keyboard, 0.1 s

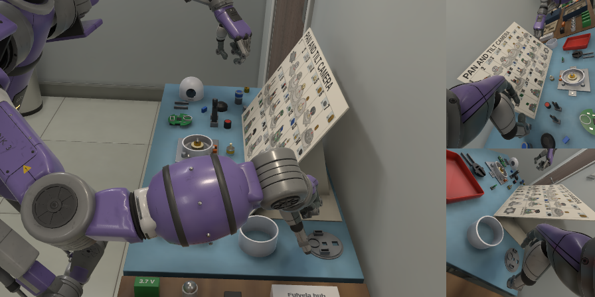R 178 559 603, 42 91 -3, 13 -2 99, 48, tips 15 4 125, 15 90 126, 6 44 74, -10 40 66. L 47 476 1134, 0 100 0, -71 0 70, 13, tips 17 -27 107, 17 -67 108, 7 -43 74, -10 -40 66. Base. Camera 633, 3 55 83, 100 -6 0

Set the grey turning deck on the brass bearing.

R> d11 f6 w8 q3 l1
